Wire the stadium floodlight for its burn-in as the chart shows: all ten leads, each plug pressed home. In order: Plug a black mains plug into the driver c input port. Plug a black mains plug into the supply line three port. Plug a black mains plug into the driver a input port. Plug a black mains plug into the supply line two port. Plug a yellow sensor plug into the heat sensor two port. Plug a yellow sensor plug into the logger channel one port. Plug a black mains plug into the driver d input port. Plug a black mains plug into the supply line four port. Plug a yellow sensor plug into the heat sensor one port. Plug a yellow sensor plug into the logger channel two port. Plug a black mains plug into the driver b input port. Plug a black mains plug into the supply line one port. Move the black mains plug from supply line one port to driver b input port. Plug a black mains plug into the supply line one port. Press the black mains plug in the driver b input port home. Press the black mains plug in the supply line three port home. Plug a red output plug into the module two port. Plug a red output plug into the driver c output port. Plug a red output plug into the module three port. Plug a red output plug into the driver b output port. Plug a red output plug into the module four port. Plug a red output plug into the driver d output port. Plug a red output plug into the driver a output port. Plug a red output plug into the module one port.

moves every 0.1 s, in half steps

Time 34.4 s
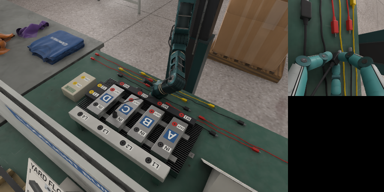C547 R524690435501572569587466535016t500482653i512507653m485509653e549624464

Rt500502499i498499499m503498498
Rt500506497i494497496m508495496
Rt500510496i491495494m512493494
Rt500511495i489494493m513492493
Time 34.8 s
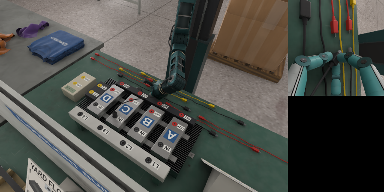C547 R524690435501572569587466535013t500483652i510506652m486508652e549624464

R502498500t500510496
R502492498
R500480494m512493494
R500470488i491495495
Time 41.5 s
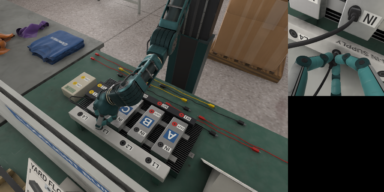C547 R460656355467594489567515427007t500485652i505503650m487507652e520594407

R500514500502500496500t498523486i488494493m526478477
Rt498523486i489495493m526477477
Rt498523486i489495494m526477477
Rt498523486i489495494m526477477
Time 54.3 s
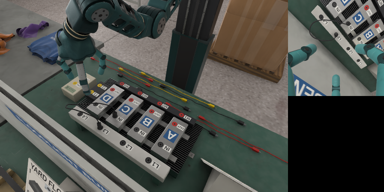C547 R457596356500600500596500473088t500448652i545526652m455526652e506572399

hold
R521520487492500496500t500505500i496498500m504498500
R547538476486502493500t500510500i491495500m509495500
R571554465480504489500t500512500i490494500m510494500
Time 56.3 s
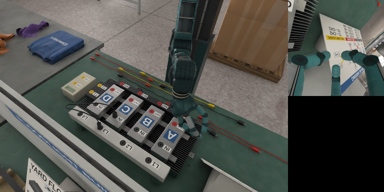C547 R555647340552565445555425463027t500478652i519511652m481511652e543615427

R604556542509516466500
R604556550513516466500
R602556554515516467500
R598556560519518467500
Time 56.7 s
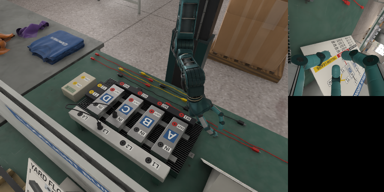C547 R576659351559558444531419450027t500478652i519511652m481511652e549620438

R594556564521518467500
R591554568525518469500
R591552570527518469500
R591550574531520469500
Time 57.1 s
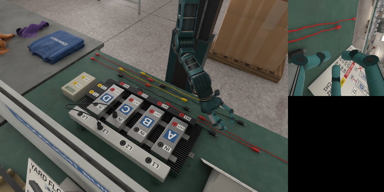C547 R596670365564555445505426433027t500478652i519511652m481511652e551623449

R589550576533520471500
R589546574535520473500
R587540569537520473500
R578534561535518477500
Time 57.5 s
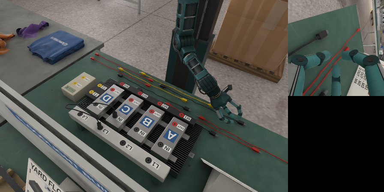C547 R612678379565556449484444419027t500478652i519511652m481511652e552624456

R564528547529514481500
R547526526518508489500
R530522507508504494500
R514512499
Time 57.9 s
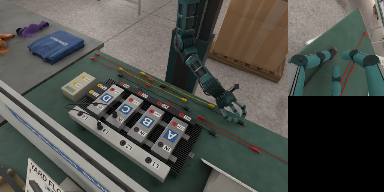C547 R623684386566557452473459413027t500478652i519511652m481511652e554624455

R504504498502500498500
hold
hold
R506508496
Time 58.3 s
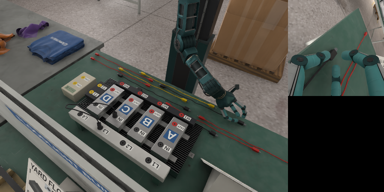C547 R623685385567557453473459413027t500478652i519511652m481511652e554624455

R510518492
R514524491
R512524490498500500500
R510522492
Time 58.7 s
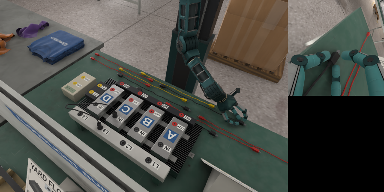C547 R626690384567557452473459413027t500478652i519511652m481511652e556623451

R508516494
R504510496
R502510498t500500501i498499500m501500501
Rt500502501i497498500m503499501
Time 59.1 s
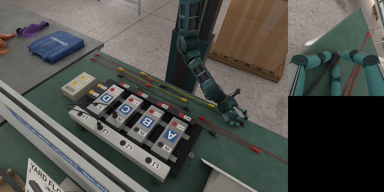C547 R626690383567556452473459413024t500480651i518511652m482510652e557623449

Rt500503501
Rt500503501i496498501m503498501
Rt500498501m499500501
Ri496498500
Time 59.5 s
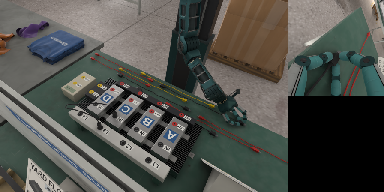C547 R626690383567557452473459413018t500483652i515509653m485509653e557623449

Ri495497499
Ri495497499
Ri495497500
Ri496498500
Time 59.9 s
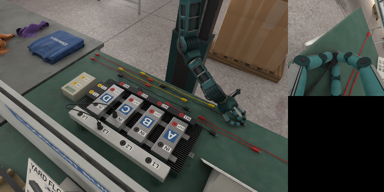C547 R627690383567557452473459413014t500483652i509505652m485509652e557623449

Ri496498500
Ri496497500
Rt500500501i498499499m502499499
Rt500503499i495497496m506497497
Rt500507497i491495493m510494495
Rt500507497i490494493m511494495
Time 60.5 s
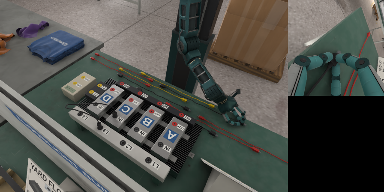C547 R627690383567557452473459413011t500484651i507504652m486508651e557623449

R500506500
R498500502
R494492504
R490482510
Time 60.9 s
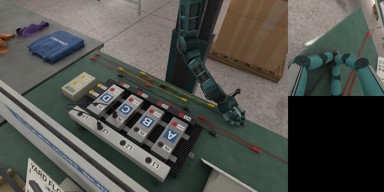C547 R626689383567557452473459413008t500484652i504502650m486508652e557623450

R483472513t500504498i497498499m506496497
R481468513t500505498i501500501m506496497
R484470511m506496497
R490482506m506495497
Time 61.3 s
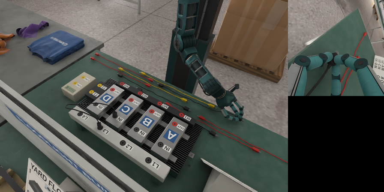C547 R623683386567557452473459413008t500483652i504502650m486508652e554624455

Rm506495496
R500500500m506495496
Rm506494496
Rt500506497i500499500m506494496
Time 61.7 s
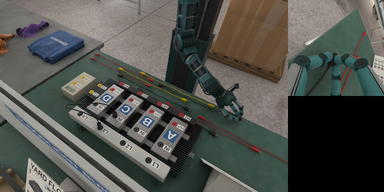C547 R622683386567557452473459413008t500483652i504502650m486508652e553624456

Rt500511495i494496497m511491493
R500500500t500515492i489493493m517487489
Ri489493493m517487489
Ri490494493m517487488
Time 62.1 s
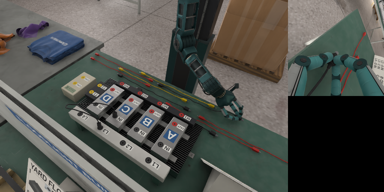C547 R622683386567557452473459413006t500484651i502501650m487508651e553624456

Rm516487488
Ri491494494m516486489
Rt499515492i491494494m516486489
Rt499515492i492494494m516486489
Rt499515492i492494494m516486489
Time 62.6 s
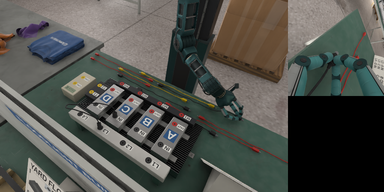C547 R622683386567557452473459413006t500484651i503501650m487508651e553624456

R485492483506510498500t499515492i492494494m516485488
R466478461516522497500t499515492i492494495m516485489
R452460436524536495500t499515492i492494495m516485489
R449446418530548493500t499515492i493494495m516485488
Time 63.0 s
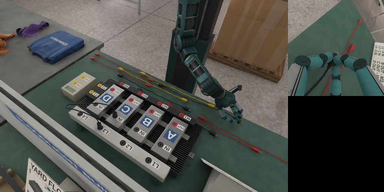C547 R615677376559562448456471415006t500484651i503501650m487508651e553624454

R452434408532556489500t499515492i493494495m516484488
R458422402533558485500t499515491i493495495m516484488
R466416407533560483500t499516491i493495495m516484488
R467410413535560479500t499516492i494495496m516484488
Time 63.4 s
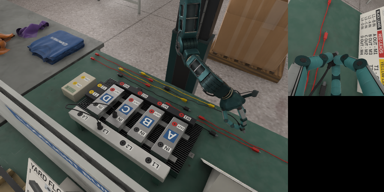C547 R607664359544569443426492433006t500484651i503501650m487508651e554622444

R467410425537558475500t499516492i494495496m516484488
R461414432539556472500t499516491i494495496m516484487
R450426446541554472500t499516491i494495496m516484487
R436436455543552472500t499516491i495495496m516483487
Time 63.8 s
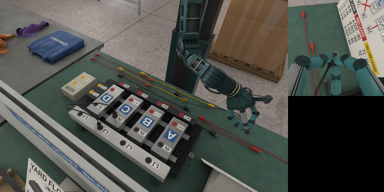C547 R597645343535579450407525475006t500484651i503502650m487508651e554618433

R417456467547550474500t499516491i495496497m516483488
R399474476549550476500t499516491i495496497m516483487
R384496487551548478500t499516491i495496497m516483487
R376510495551546482500t499517491i495496497m516483487
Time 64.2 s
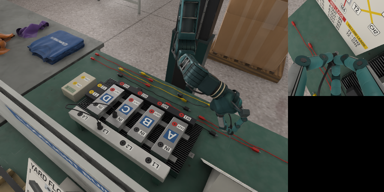C547 R576641339535588468411542520006t500484651i503502650m487508651e547615426

R370520501551544484500t499517490i495495496m517482486
R370526505549542486500t499518489i494495496m518482485
R370528505547544488500t499517490i496496497m517482486
R372530505542546490500t499519489i493494496m519481484
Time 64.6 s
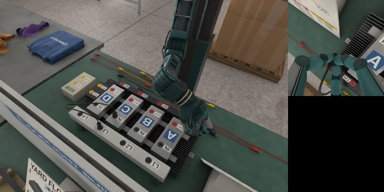C547 R549646340537592488428536560006t500485651i503502650m487508651e536611420

R374530503538546490500t499521487i490493493m522479481
R374530499534546491500t499523486i489492492m523479479
R386526494528544495500t499523485i489492492m523478479
R404526492520536501500t499522487i490492493m523478480
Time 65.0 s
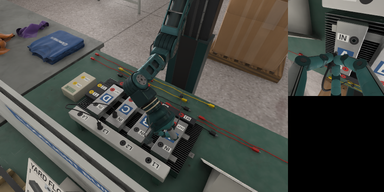C547 R524652340541591497454523586005t500485651i502501650m487508651e524604415

R434528493510526502500t499521487i490493493m522479480
R464530497504514504500t499521487i490493493m522479480
R484524499502506504500t499520488i491493494m522479481
Rt499519489i494495496m520480483
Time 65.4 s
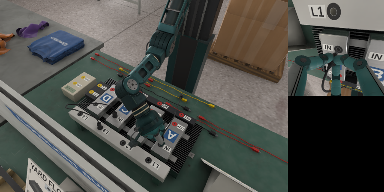C547 R516658339539592497462519590005t500485651i503501650m487508651e520601414

Rt499515492i498497499m516482487
Rt499516491i497497498m516482486
Rt499517490i497497498m516482486
R500506498502500500500t499517490i497497498m516482486
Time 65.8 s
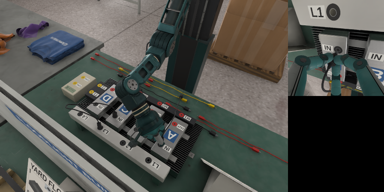C547 R516658339538592497462519590006t500485651i503502650m487508651e520601414

R500512498t499517490i497497498m516482486
R500514498502500500500t499517490i497497498m516482486
R500514500t499517490i497497498m516482486
R500512500t499517490i497497498m516482486
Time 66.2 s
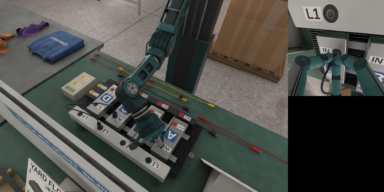C547 R517661339539592498462518591006t500485651i503502650m487508651e520600413

R500512500t499517490i497497498m516482486
R500510500t499519489i496496498m518480485
Rt499521487i493495496m521479482
R502508500t499523486i491493494m523478480
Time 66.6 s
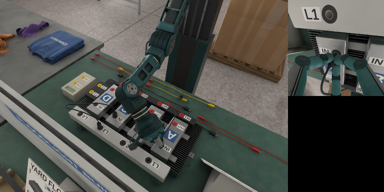C547 R516661339539592498462518591006t500485650i503502650m487508651e520599412

Rt499522486i491493494m524478479
Rt499521487i491493494m523478480
R502508500502500502500t499521487i492493494m522478481
R502510498504500506500t499521488i492494495m522478481
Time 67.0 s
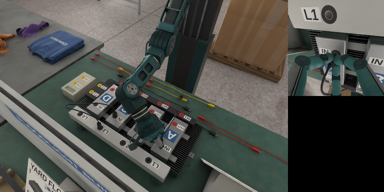C547 R516661339538592498462518591005t500485650i503501650m487508651e520600412

R504510498504500506500t499521488i492494495m522478481
R504512498502500506500t499521487i493494495m522478480
Rt499521487i493494495m522478480
Rt498521487i493494496m522478481
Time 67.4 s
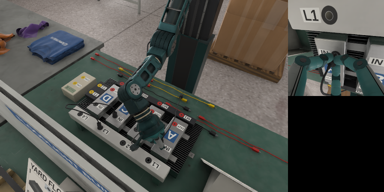C547 R517662339535594499461515591005t500485650i503501650m487508650e521600412

R502510500502500500500t498521487i493494496m521478481
Rt498521487i494495496m521478481
Rt498521487i494495496m521478481
Rt499519489i494495497m522482483
R502506500498500500500t499509496i497498499m510491494
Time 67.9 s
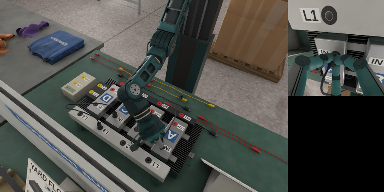C547 R517662339535594500461515591005t500485650i503502650m487508650e521600412

R502502500496500502500t500499500i500500501m500500501
R502502500496500502500i501501500m499500500
R502502500t500499500i502501500m499501500
Rt500499499i502501499m499501499
